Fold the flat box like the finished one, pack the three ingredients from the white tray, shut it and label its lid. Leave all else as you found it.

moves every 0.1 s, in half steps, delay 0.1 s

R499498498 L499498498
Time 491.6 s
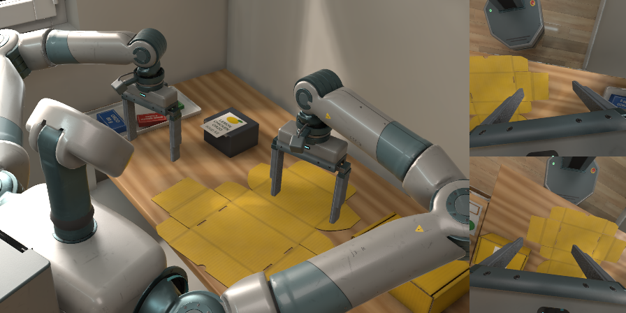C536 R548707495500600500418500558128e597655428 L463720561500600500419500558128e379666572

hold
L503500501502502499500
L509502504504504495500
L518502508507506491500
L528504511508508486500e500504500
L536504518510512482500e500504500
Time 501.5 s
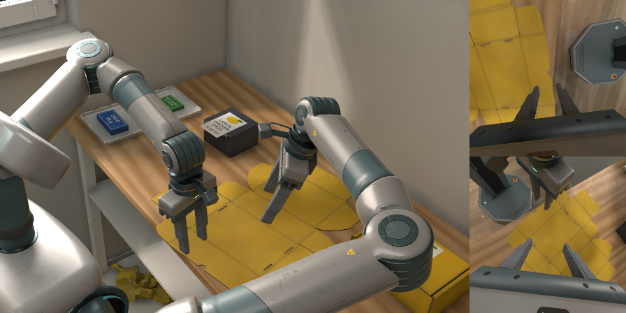C536 R530722513469594513511491599082e572665422 L490747507506600506433509427044e429666564

R496544563502544515500
R496552563500544516500
R496560563500544516500
R495566561500544516500
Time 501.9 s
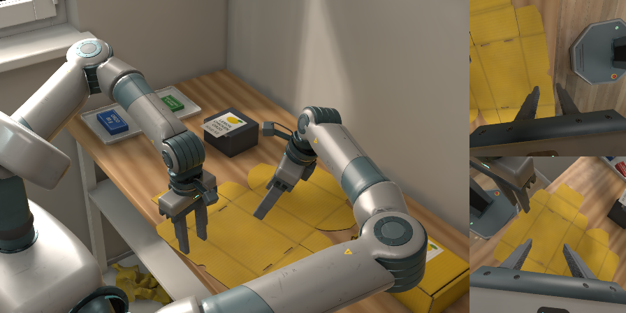C536 R529729523465591521536493593082e572670426 L490747507506600506433509427044e429666564

R496568560502544515500
R496566556501540513500e495540524
R497556546500534512500e494532522
R498544536501526509500
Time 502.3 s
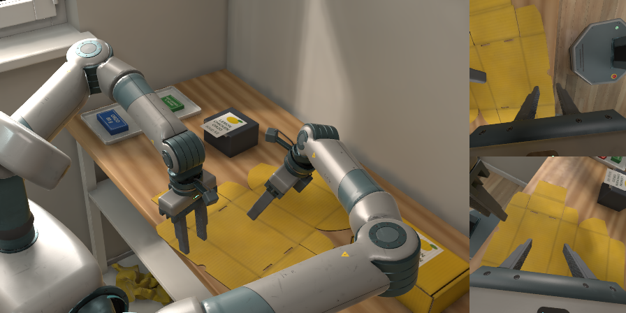C536 R529740533463588529558498581082e571677430 L490747507506600506433509427044e429666564

R499526522
R497512511501508502500
hold
R497498499
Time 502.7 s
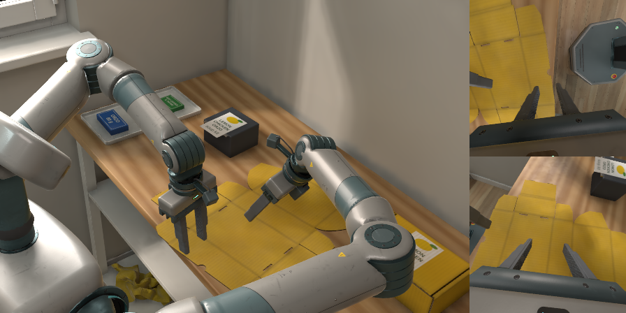C536 R529746538463587533567500574082e571680432 L490747507506600506433509427044e429666564

hold
hold
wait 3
R496496498
hold
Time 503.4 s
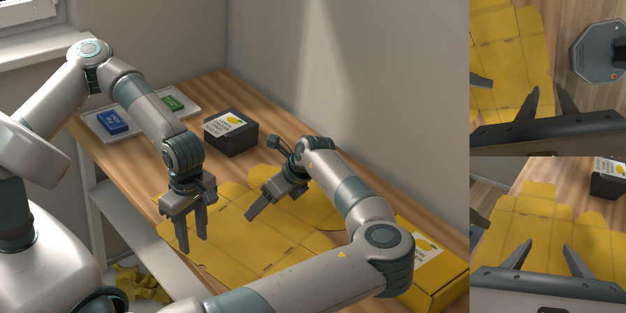C536 R528746538463587533567500574082e571680432 L490747507506600506433509427044e429666564

hold
R499496498
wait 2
R497522499 L500510500
R497544499500502500500 L498524501
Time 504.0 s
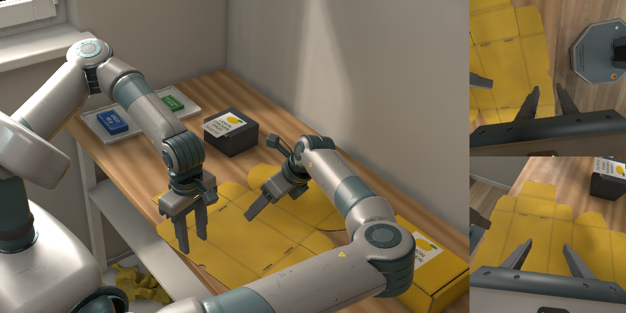C536 R528746538463587533567500574082e571680432 L490747507506600506433509427044e429666564

R497564499 L498536501
R497562499 L498540504
R497554499 L498534501
R497542499 L498526501
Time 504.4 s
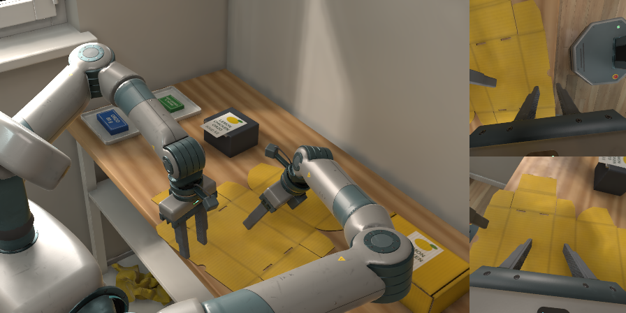C536 R528754538463587534568500573082e571685433 L490752508506600506433509427044e430670565

R497526499 L498514501
L498508501
hold
hold
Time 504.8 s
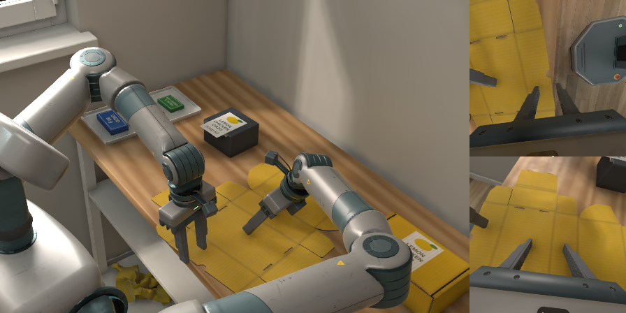C536 R528757538463586534568500573082e571687433 L490756508506600507433509427044e430672565

hold
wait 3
L501498502
hold
hold
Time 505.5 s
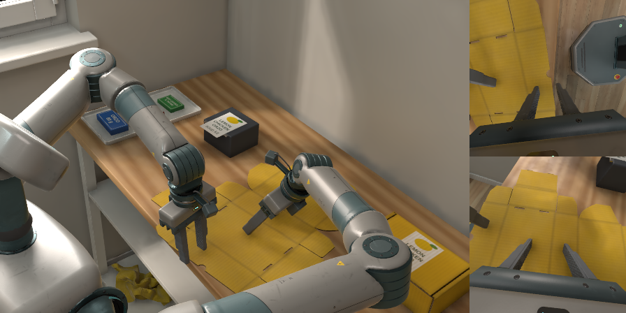C536 R528757538463586534568500573082e571687433 L490756508506600507433509427044e430673565

hold
R496524498 L501508502
R496528498 L502518503498500501500
R495530496 L504518507
R495532496 L508512509
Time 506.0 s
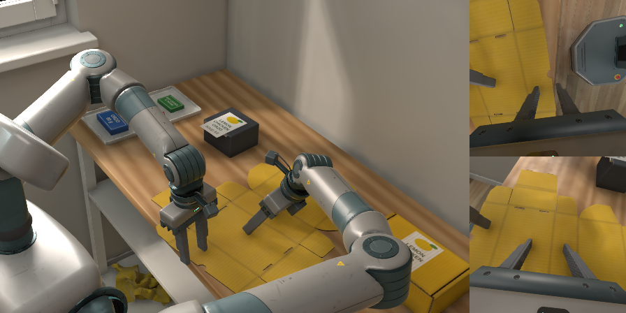C536 R528757538463586534568500573082e571687433 L490757508506600506433508427044e430674566

R494532494 L509504511
L509502511
R493534492 L508500509
L508500509
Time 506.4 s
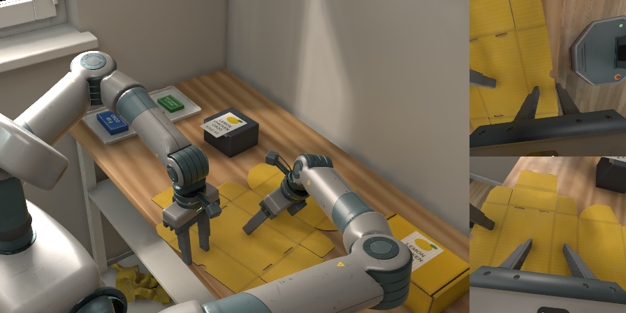C536 R528757538463586535568500573082e571688432 L491758510505600505432507427045e430675566

L505498509
L505494509
L508486509502500499500
L509476511500500500500
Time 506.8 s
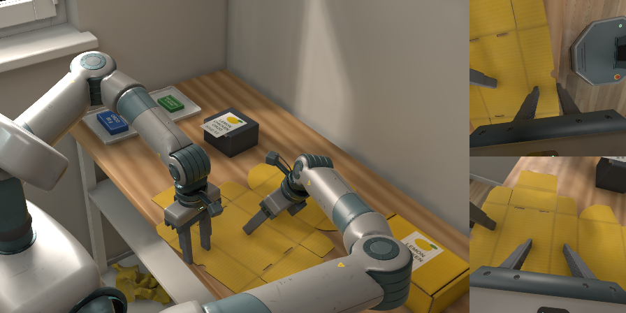C536 R528757538463586535568500573082e571688432 L492758510505600505432507427046e430675566

L510466513
L512462516498500501500
L515462517500500500507
L512468516e495476499
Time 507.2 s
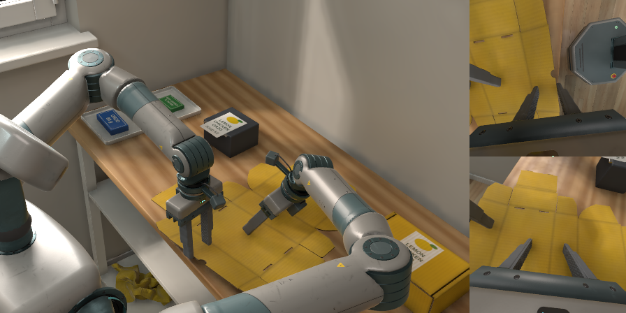C536 R528757538463586535568500573082e571688432 L492754511503600503432504427048e429673566

R494534494 L503488505509500492500
R495532496 L491510493515500486500
R496528498 L484532484520500483500
R497522499 L482540481519500482500
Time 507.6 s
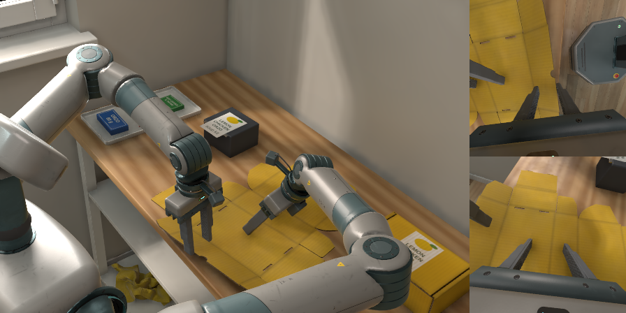C536 R528757538463586535568500573082e571688432 L492752511506600507432510427045e429670565

L486530485515500486500
L497514495513500487500
L507496508514500485500
L511486514521500481500
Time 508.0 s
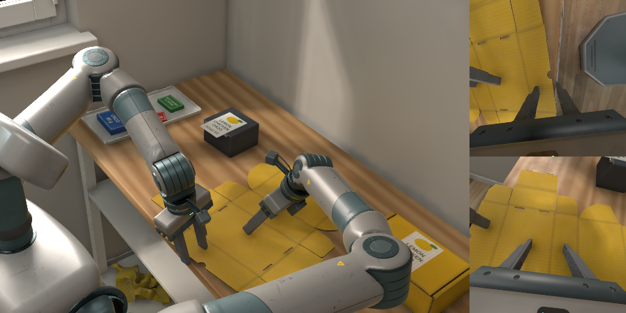C536 R528757538463586534568500573082e571687433 L491757509515598516434522428044e432671564

L513470518523500477500
L515456517525500476500e511460484
L521444524519500482500
L531442533
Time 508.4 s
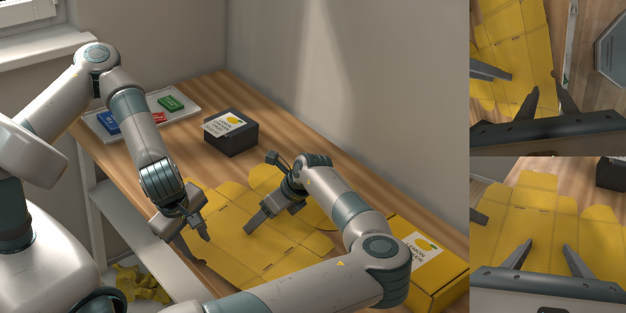C536 R528757538463586534568500573082e571687433 L492752511526592528437538432046e433668563

R496522498 L544446546
L554452559
L559470565
L560486567
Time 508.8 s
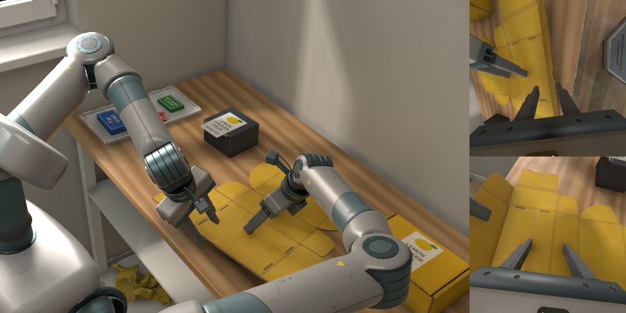C536 R529757538463586534568500573082e571687433 L498744517528591531438542433045e431662562

L559506568497500502500
L558522566494500506500e498526508
L551540558494500506500e504532507
L540552548
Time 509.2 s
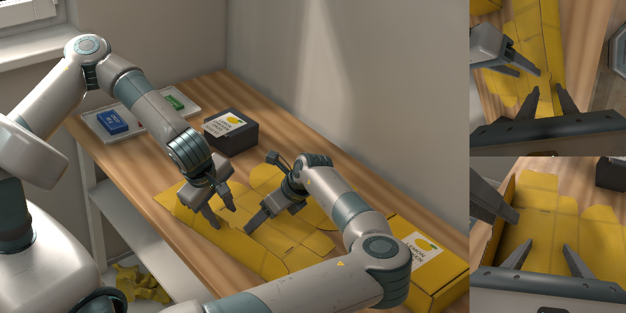C536 R529757538463586534568500573082e571687433 L508744527526592528437539433045e429664564

L529556534
L519554524
L514550520
hold
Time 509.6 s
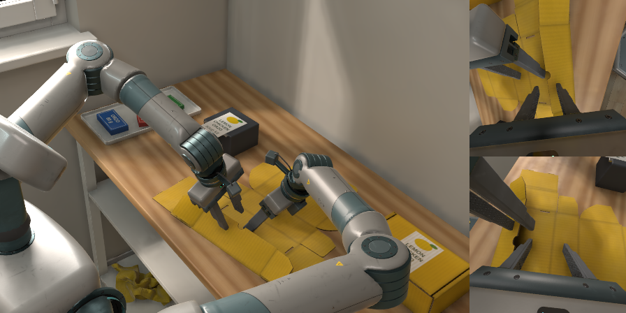C536 R529757538464586535568499573081e571687433 L512749531525593527437537432045e430668565

L509542515502498499500
hold
hold
hold
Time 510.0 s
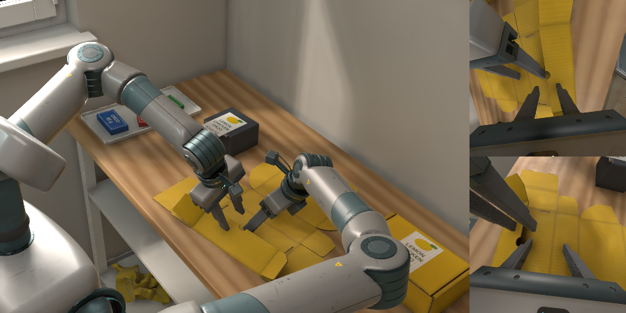C536 R529757538463586534568500573081e571688433 L512750532524593526436536432045e430669565

hold
hold
hold
hold
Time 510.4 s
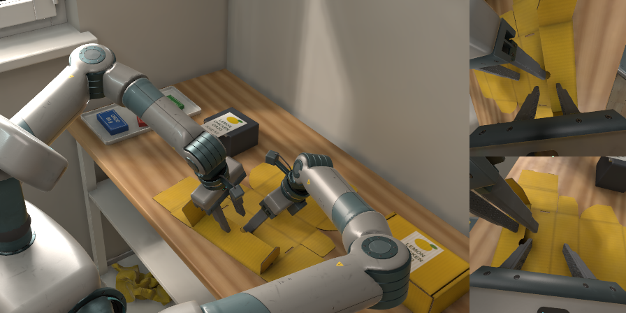C536 R529757538463586534568500573081e571688433 L513752533525593527436536432045e431670565

hold
hold
L498490501
L490460492502500499500
L476440475500500500500
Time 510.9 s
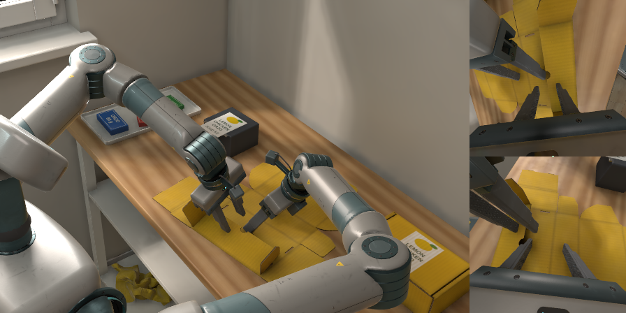C536 R529757538463586534568500573081e571688433 L513752532525593527437536432044e431670565

L461430458495502503500
L453434449486502504500e470462504
L450442451474504504503e453472511
L433456461465506500500
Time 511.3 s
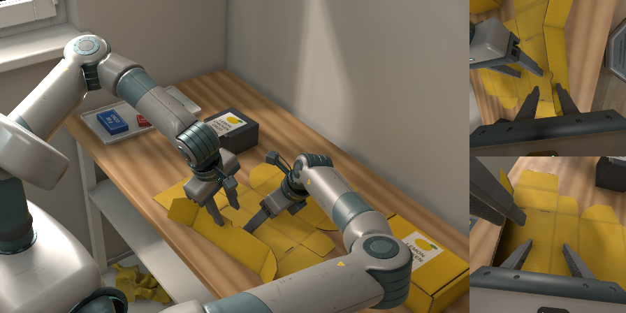C536 R529757538463586534568500573081e571687433 L508742527524594525436534431045e428663564

L409472475460506496504
L385488491460506491500
L373498501462504490503
L367506507462504490500
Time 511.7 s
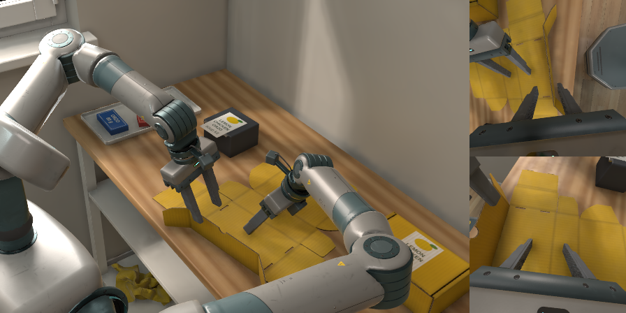C536 R529757538463586534568500573081e571687433 L495736522526596505434522428051e411664570

L366508510463504489504
L366508510462504487500e292566502
L370510508463504489500
L383524499466504490500
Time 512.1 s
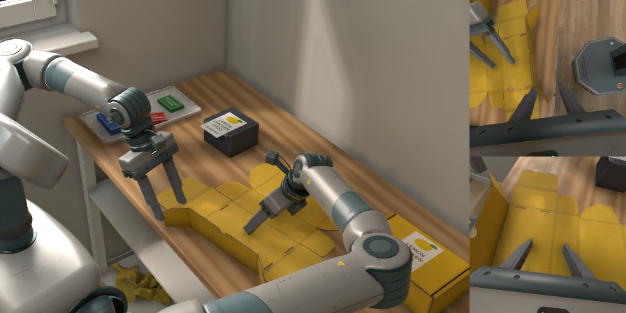C536 R529757538463586534568500573081e571687432 L474737524532594485433511426058e378675575

L406542491469504491500
L453572476478504494500
L500592472487502498503
L534586494
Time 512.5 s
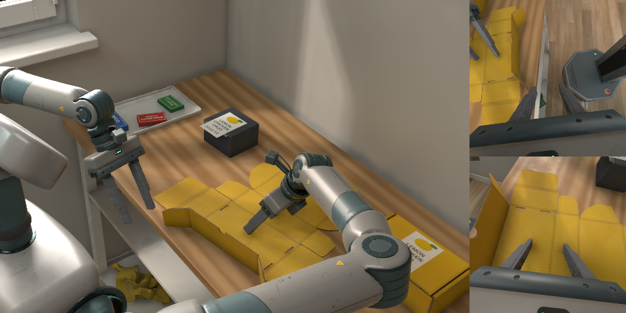C536 R529757538464587534568500573081e571687433 L457743523537587468432502427058e352685571

L546564526e546526515
L541534557e528512509
L533514571e517504506
L535504570e520502507
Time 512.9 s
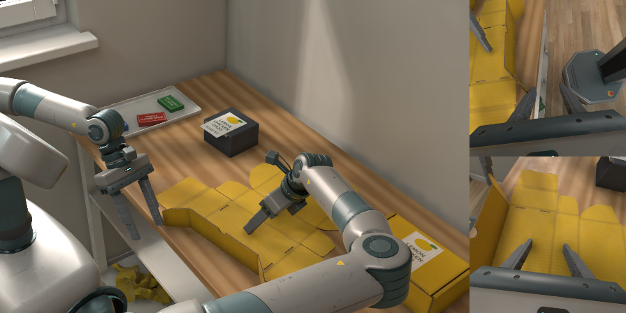C536 R529757538463587534568500573081e571687433 L463755525536587465432500427061e358691573

L543500565e531502509
L556500551e549500513
L564500537e561500513
L570500519e570498512
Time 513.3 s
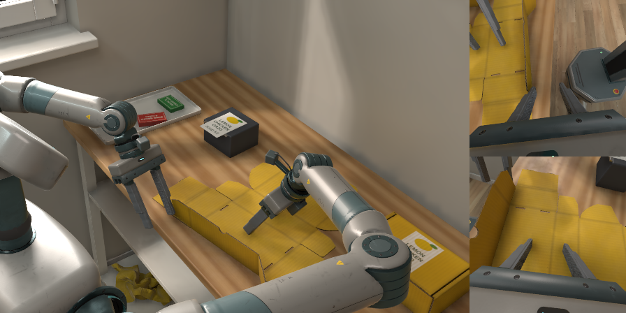C536 R529757538463587534568500573081e571687433 L469755536536586465432500427061e362691574

L572500504
L574498488
L571498479
L563500465
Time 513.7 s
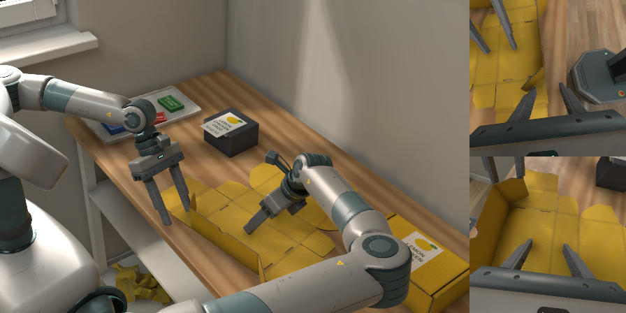C536 R529757538463587534568500573081e571687433 L481755538536587466432500427061e373690576

L550500459502500499488
L538500454
L528498458500500500475
L522498466
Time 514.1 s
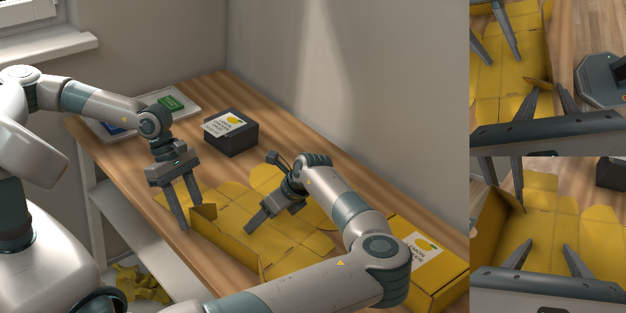C536 R529757538463587534568500573081e571687433 L490755532536587466432500427049e383690577

L516500476
L512500486499500498500
hold
hold
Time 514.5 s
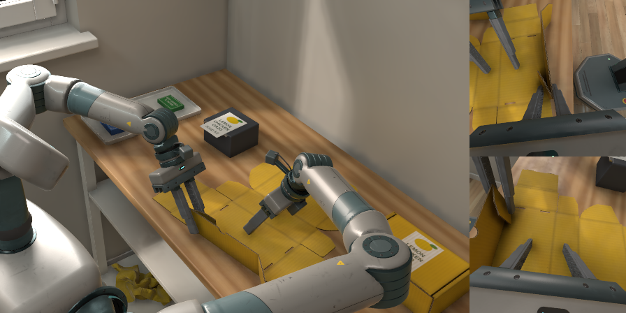C536 R529757538463587534568500573081e571687433 L493755528536587466432500427024e388690577

L500500500500500500490
L500500500500500500490
L500500500500500500491
hold
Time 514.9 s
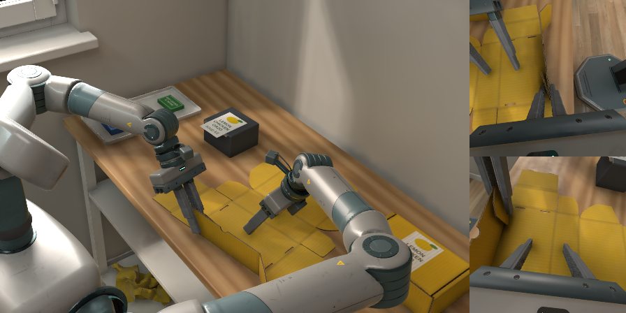C536 R529757538463587534568500573081e571687433 L493755527537587466432500427014e388691577

L499500498500500500497
hold
hold
hold
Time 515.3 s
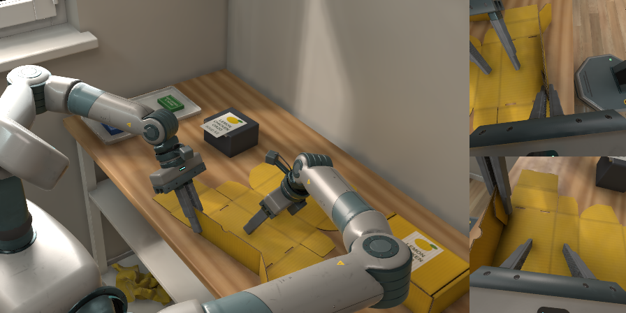C536 R528757538463587534568500573081e571687433 L493755528537587467432501426008e388690577

L507500508498502501538
L515498517498502501540e514496501
L523492531500502500540
L525484539500500500540
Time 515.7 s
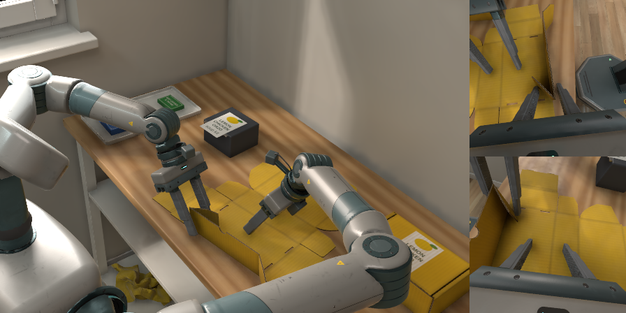C536 R528757538463587534568500573081e571687433 L495755529537586466432500427058e388691577

L509466539500500500532
L492446537500500500500
L475424540504506500500
L471418545506514499494
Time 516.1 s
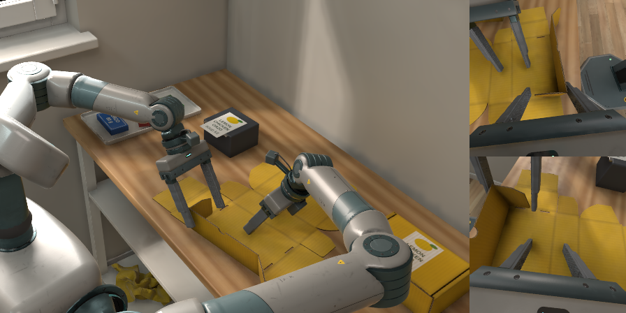C536 R528757538463586534568500573081e571687433 L496749535537587466432500427090e389688577

L481436546511526498500
L496464544513536499496
L507488540516542500500
L514502536516544500496
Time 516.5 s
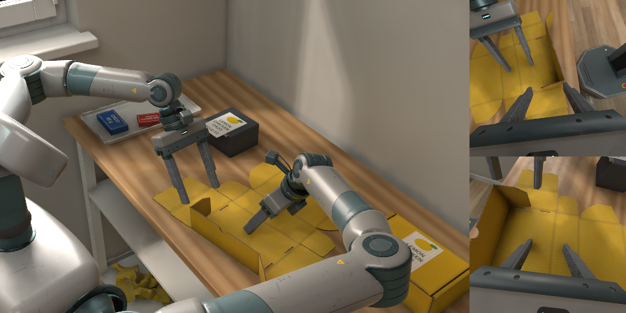C536 R528757538463587534568500573081e571687433 L493740543533588466422505438080e386684577

L516508535518544499500
L518510534517544497497e546494496
L516508535517542497500e546496496
L515508533517542497496e544494495
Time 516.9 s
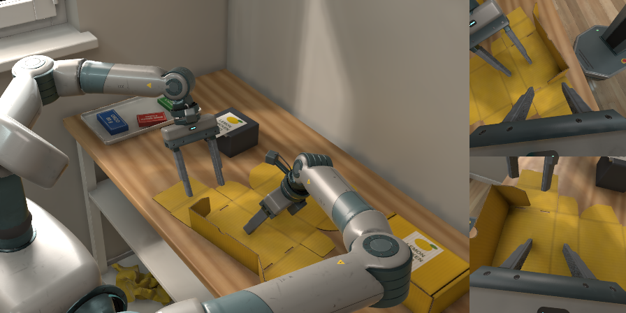C536 R528757538463587534568500573081e571687433 L496741549525591467409510460073e393684576

L515506533518542499500e544500495
L517510532518544499496e545502494
L516510535518544499500e547498493
L515510533518544499497e544496492
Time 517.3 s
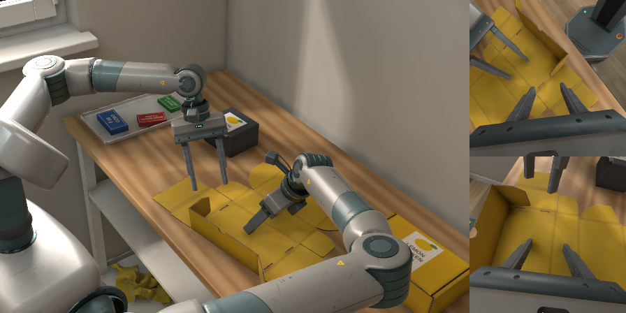C536 R528757538463587534568500573081e571687433 L498742554518594470402514484065e400683576

L516508535517544497500e540498493
L516506535519544496496
L516508535519544496500
L518508534518544499496
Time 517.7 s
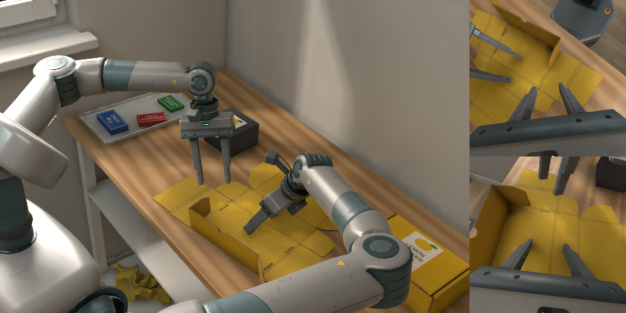C536 R528757538463586534568500573081e571687433 L501744560513596476402516510058e406683575

L518508534518544499500
L519508535518544499497
L517508536518544499500
L517508536517544497495
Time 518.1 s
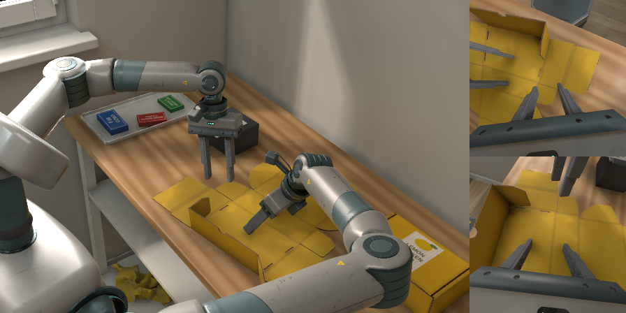C536 R528757538463586534568500573081e571687433 L504745565509598482408515536051e412682573

L518508538517542497500
L520514537517542497500
L518532534517538497500
L515552529513532499500
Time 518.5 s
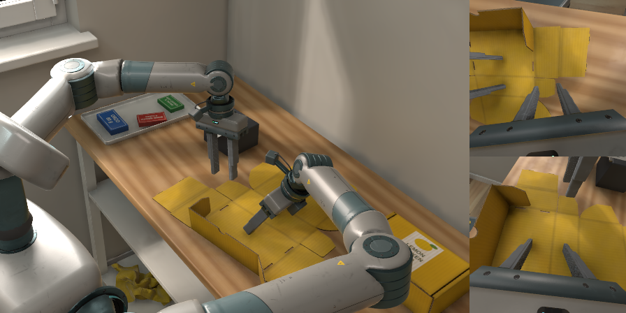C536 R528757538463586534568500573081e571687432 L507747571507599489420512558046e417682572

R495524499 L508562518509520499500
R495528499 L505562509504510500497
R493530500 L506544499503502501497
R493532500 L510526494503500501500
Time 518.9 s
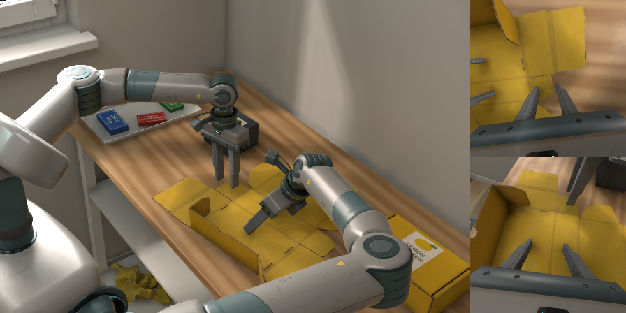C536 R528757538463586534568500573081e571687433 L508756574506600494427509568043e419687571

R493534500 L511512491
R492534502 L509504492
L508504493
L506502494
